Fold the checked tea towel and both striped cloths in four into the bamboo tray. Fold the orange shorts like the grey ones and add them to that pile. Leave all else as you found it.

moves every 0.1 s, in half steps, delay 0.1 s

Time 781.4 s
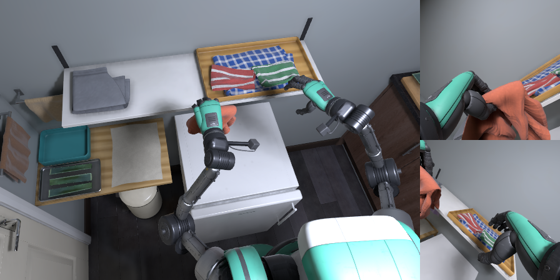C562 R575690391468587538455451575072t515503624i521590626m504590625r488590622l473591609e656726341 L507688380487572568513570429003t515472624i520454624m504454625r487453622l472451609e482742298

R462500490487502500500 L519516502
R460500491487504500500 L519516502
R460500491487504500500 L518518505
R460500491487502500500 L518518505
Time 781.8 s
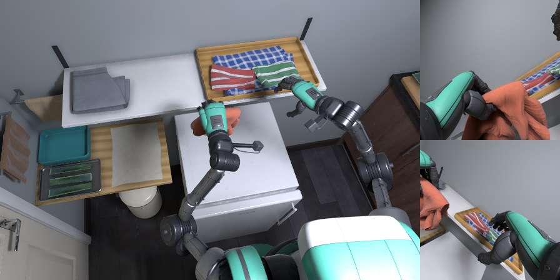C562 R566691388469590530457459580072t515503624i521590626m504590625r488590622l473592608e648722344 L511693380487572568513570429003t515472624i520454624m504454625r487453622l472451609e483744298

R460500491487502500500 L517518503
R462500490487502500500 L517518503
R462500490487504500500 L517518503
R463500491487504500500 L519516502
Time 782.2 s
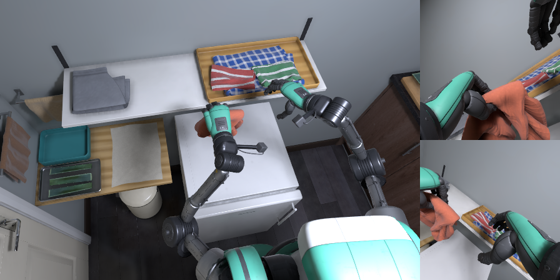C562 R558691386470593521458467584072t515503624i521590626m504590625r488590622l473592608e640719346 L514697381487572568513570429003t515472624i520454624m504454625r487453622l472451609e485746297

R461500492487502500500 L519516502
R460502491487502500500e475478503 L518518505
R462502490487502500500e484470503 L518518505
R467500492487502502500e490472503 L514514502
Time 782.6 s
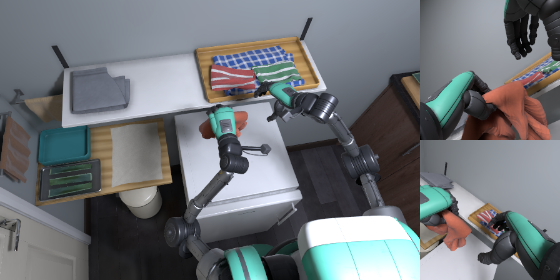C562 R550692384470595512459476588072t515503624i521590626m504590625r488590622l473592608e633714347 L518701382487572568513570429003t515472624i520454624m504454625r487453622l472451609e487749296

R472498493489502501500e487474502 L513510500
R480500494494502501500e492478502 L510510502
R487500495496502500500e498484501 L507506501
R495498498
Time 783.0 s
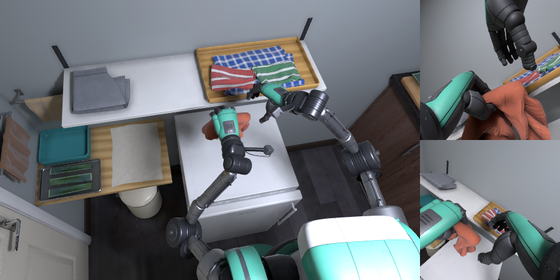C562 R544692383470595506461482590072t515503624i521590626m504590625r488590622l473592608e630709347 L520703383487572568513570429003t515472624i520454624m504454625r487453622l472451609e488750296

R497498499 L502498499
hold
hold
hold
hold
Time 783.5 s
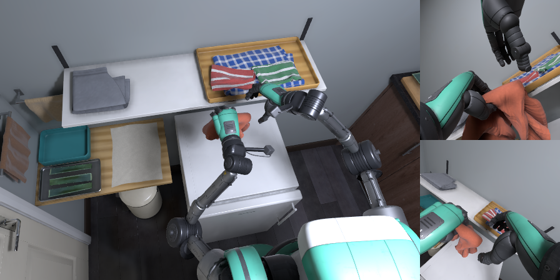C562 R543692382470595505461483591072t515503624i521590626m504590625r488590622l473592608e630708347 L521703383487572568513570429003t515472624i520454624m504454625r487453622l472451609e488750296

hold
hold
hold
hold
hold
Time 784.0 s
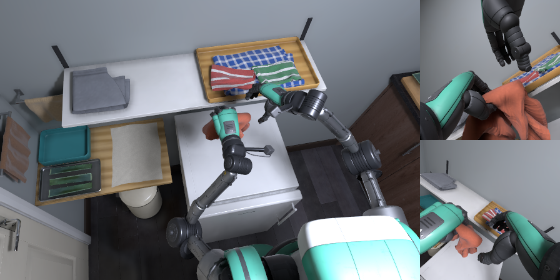C562 R544692382470595505461483591072t515503624i521590626m504590625r488590622l473592608e630708347 L521703383487572568513570429003t515472624i520454624m504454625r487453622l472451609e488750296

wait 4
R499502498
R497504499e509498500
R497508499e512494501
R497508499e512492501
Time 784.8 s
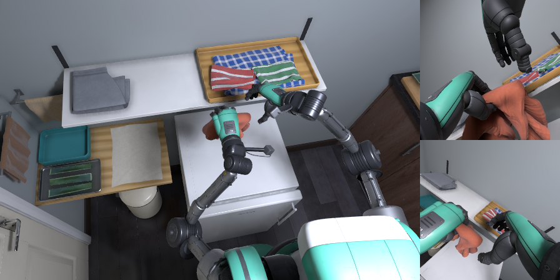C562 R543693382470595505461483590072t515503624i521590626m504590625r488590622l473592608e630708347 L521703383487572568513570429003t515472624i520454624m504454625r487453622l472451609e488750296

R496510497e509500500
R494508496e504498500
R495510498e500502500
R495510498
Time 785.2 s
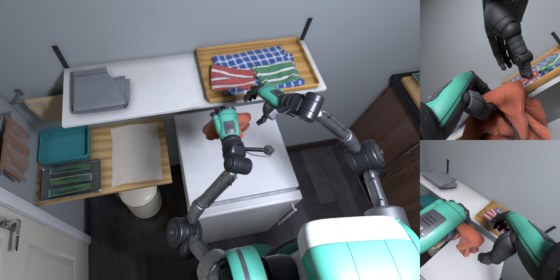C562 R542694382470595505461483591072t515503624i521590626m504590625r488590622l473592608e632707347 L521703383487572568513570429003t515472624i520454624m504454625r487453622l472451609e488750296

R495510498
R495510498
R496510497
R496510497
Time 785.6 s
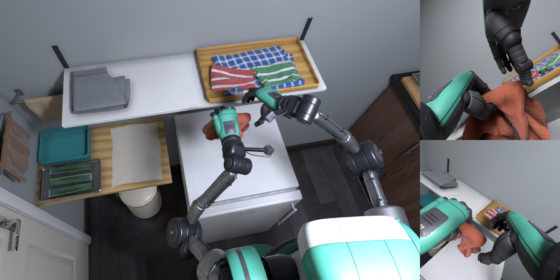C562 R541697382470595505461483591072t515503624i521590626m504590625r488590622l473592608e632708347 L521703383487572568513570429003t515472624i520454624m504454625r487453622l472451609e488750296

R495510498
R495510498
R495510498
R495510498
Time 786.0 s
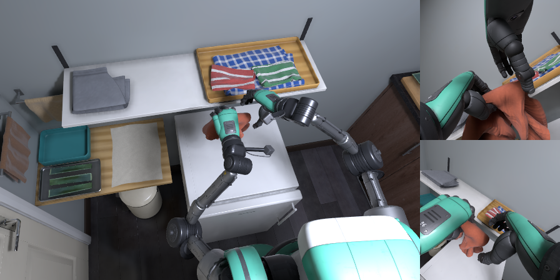C562 R540699382470595505461483591072t515503624i521590626m504590625r488590622l473592608e632709347 L521703383487572568513570429003t515472624i520454624m504454625r487453622l472451609e488750296

R495510498
R495510498
R496510497
R496510497498500501500
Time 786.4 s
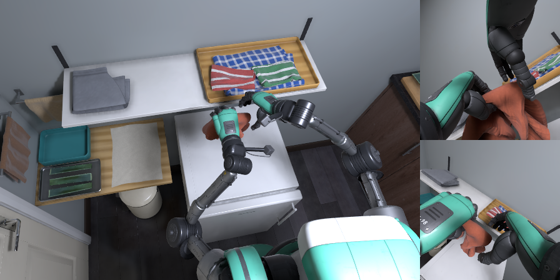C562 R539701381470595505461483591072t515503624i521590626m504590625r488590622l473592608e631711347 L521703383487572568513570429003t515472624i520454624m504454625r487453622l472451609e488750296

R495510498
R495510498
R495510498
R495510498
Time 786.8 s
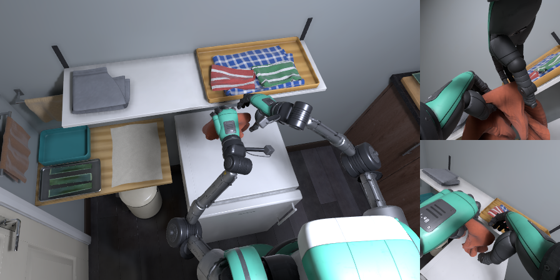C562 R538704381470595505461483591072t515503624i521590626m504590625r488590622l473592608e631712347 L521703383487572568513570429003t515472624i520454624m504454625r487453622l472451609e488750296

R495510498
R496510497
R496510497
R495510498
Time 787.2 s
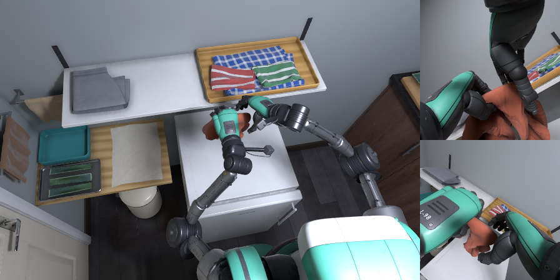C562 R537706381470595505461483591072t515503624i521590626m504590625r488590622l473592608e631713347 L521703383487572568513570429003t515472624i520454624m504454625r487453622l472451609e488750296

R495510498
R495508498
R496508497
R497506499
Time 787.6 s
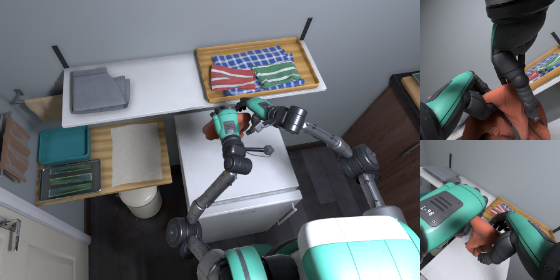C562 R536708380470595505461483591072t515503624i521590626m504590625r488590622l473592608e631714347 L521703383487572568513570429003t515472624i520454624m504454625r487453622l472451609e488750296

hold
hold
Rt500501500m500499500r500499500l500497501
Rt500505500i500496500m500495500r500495500l500493501
hold
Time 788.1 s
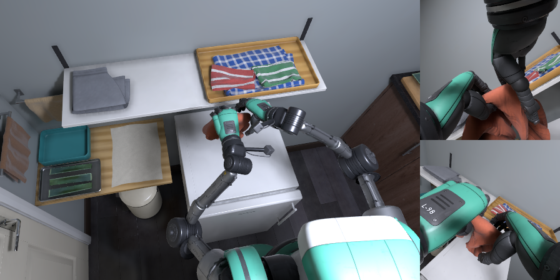C562 R535709380470595505461483591071t515504624i521590626m504590625r488590622l473591609e631715347 L521703383487572568513570429003t515472624i520454624m504454625r487453622l472451609e488750296

Rt500505500i500496500m500495500r500495500l500495500
Rt500505500i500496500m500495500r500495500l500496500
Ri500496500m500495500r500495500l500495500
Rt500504500i500495500m500495500r500495500l500495500
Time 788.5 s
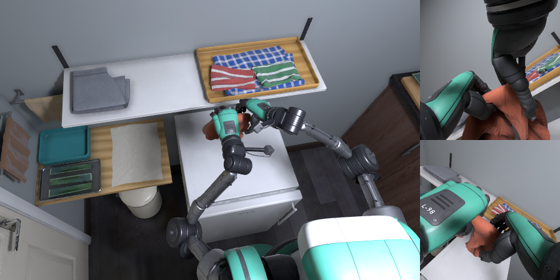C562 R535709380470595505461483591059t515510624i521584626m504583625r488583622l473583609e631715347 L521703383487572568513570429003t515472624i520454624m504454625r487453622l472451609e488750296

Rt500504500i500495500m500495500r500495500l500495500
Rt500504500i500495500m500495500r500495500l500495500
Rt500504500i500495500m500495500r500495500l500495500
Rt500504500i500495500m500496500r500495500l500495500
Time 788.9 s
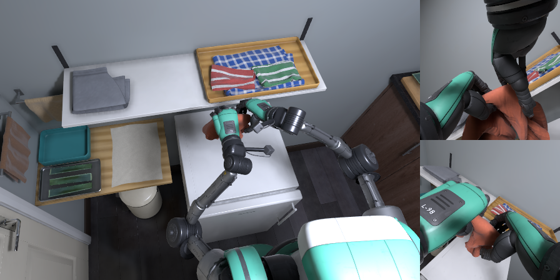C562 R535709380470595505461483591048t515514624i521578626m504577625r488577622l473576609e631715347 L521703383487572568513570429003t515472624i520454624m504454625r487453622l472451609e488750296

Rt500504500i500495500m500496500r500495500l500495500
Rt500504500i500494500m500496500r500495500l500495500
Rt500504500i500494500m500496500r500495500l500495500
Rt500505500i500494500m500496500r500495500l500495500
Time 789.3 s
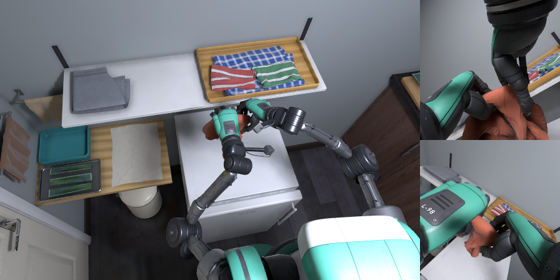C562 R535709380470595505461483591038t515519624i521572626m504571625r488571622l473570609e631715347 L521703383487572568513570429003t515472624i520454624m504454625r487453622l472451609e488750296

Rt500505500i500494500m500496500r500495500l500495500
Rt500505500i500494500m500496500r500495500l500495500
Rt500505500i500494500m500496500r500495500l500495500
Rt500505500i500493500m500496501r500495500l500495500
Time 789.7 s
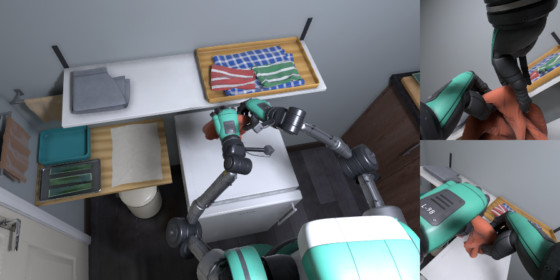C562 R535709380470595505461483591027t515524624i521565626m504567625r488564622l472564609e631715347 L521703383487572568513570429003t515472624i520454624m504454625r487453622l472451609e488750296

Rt500505500i500493500m500496501r500495500l500495500
Rt500505500i500493499m500495500r500495500l500495500
Rt500505500i500492499m500494499r500495500l500495500
Rt499506499i500492499m500494499r500495500l500495500
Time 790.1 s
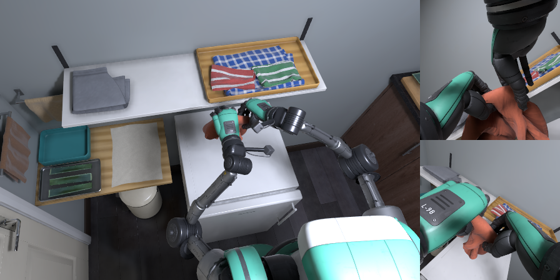C562 R535709380470595505461483591015t516530625i521559626m504561626r488558622l472557609e631715347 L521703383487572568513569429003t515472624i520454624m504454625r487453622l472451609e488750296

Rt499506500m500495500r500495500l500495500
Rt500506500i500492499m500495500r500495500l500495500
Rt500506500i500492498m500495500r500495500l500495500
Rt500508500i499496499m500495500r500494500
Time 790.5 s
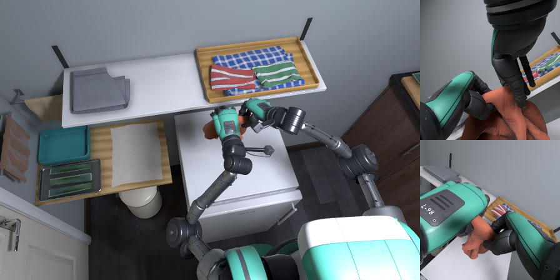C562 R535709380470595505461483591007t515534625i522555627m504555626r488552622l472551609e630715347 L521703383487572568513569429003t515472624i520454624m504454625r487453622l472451609e488750296

Rt500504499m500494500
Rm500494499
Rt500509498i500492498m501498499
Rt501518495i500488496m501497497
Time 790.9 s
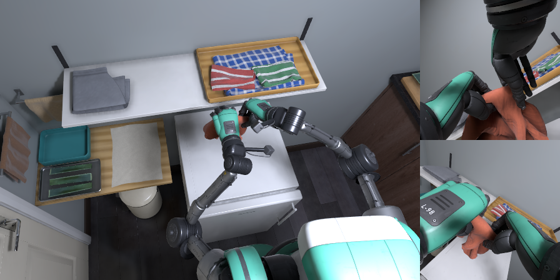C562 R535709380470595505461483591005t515534626i521556627m503551626r488547622l472548609e630715347 L521703383487572568513569429003t515472624i520454624m504454625r487453622l472451609e488750296

Rt501525492i499485495m501496497
Rt502527489i498483493m500493496
Rt502526490
hold
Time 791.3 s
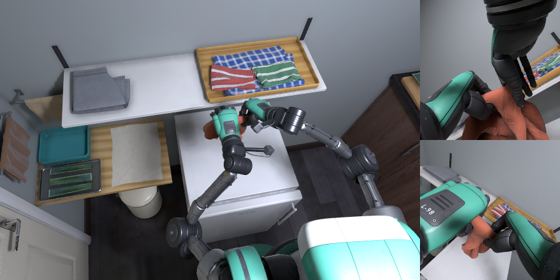C562 R535709380470595505461483591002t515537625i522555627m503553626r488547622l472548609e630715347 L521703383487572568513569429004t515472624i520454624m504454625r487453622l472451609e488750296

Ri498484494
hold
hold
hold
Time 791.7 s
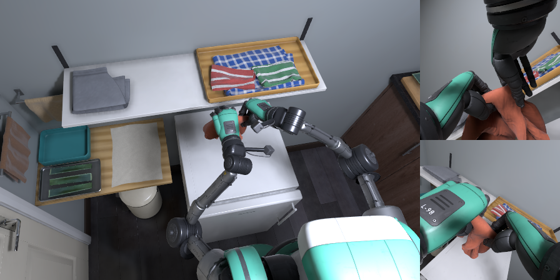C562 R535709380470595505461483591002t515537625i522556627m503553626r488547622l472548609e630715347 L521703383487572568513569429004t515472624i520454624m504454625r487453622l472451609e488750296

hold
hold
hold
hold
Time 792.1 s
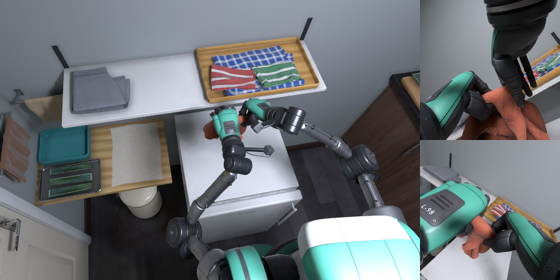C562 R535709380470595505461483591002t515537625i522556627m503553626r488547622l472548609e630715347 L521703383487572568513569429004t515472624i520454624m504454625r487453622l472451609e488750296

hold
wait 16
L500500500i500511495
Lt502485496i501503498m501499498r500495500l499496500
Lt501491499i502490502m500490500r500489501l499489501
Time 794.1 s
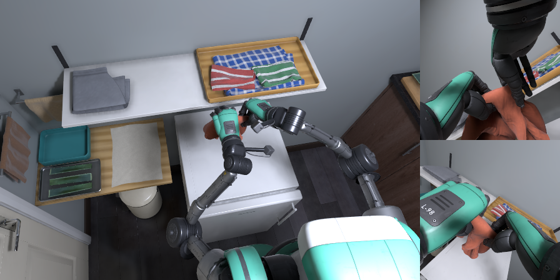C562 R535709380470595505461483591002t515537625i522556627m503553626r488547622l472548609e630715347 L521704383487572568513569429004t514472624i518453624m504453625r487453622l472451609e488750296

Lt501495501i502485502m500485501r500484501l499486501
Li501486501m500488500r500490500l500491500
Li500492499m500492499l501495499
Lt500498500i500498499m500498499
